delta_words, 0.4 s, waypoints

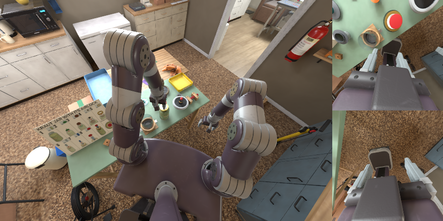R 304 796 317, 0 100 1, 97 0 -26, 94. L -45 626 396, 1 100 5, 98 0 -21, 55. Base. Camera 935, 0 87 50, 100 0 0

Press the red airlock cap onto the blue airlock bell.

done
